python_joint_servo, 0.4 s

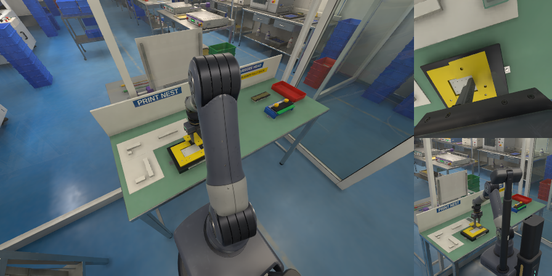R joints 15 38 91 0 52 -16, 490 -110 76, 0 0 -100, 2 -100 0, 40. Torso joints 474. Base. Camera 8 113 692, 56 -33 -76, -51 -86 0
arm.servo_j([0.254, 0.657, 1.584, 0.005, 0.901, -0.279])
arm.gripper.move(0.040)
torso.move(0.474)
base.move(0.000, 0.000, 0.000)

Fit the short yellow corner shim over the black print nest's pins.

arm.servo_j([0.300, 0.685, 1.614, -0.005, 0.849, -0.289])
arm.gripper.move(0.031)
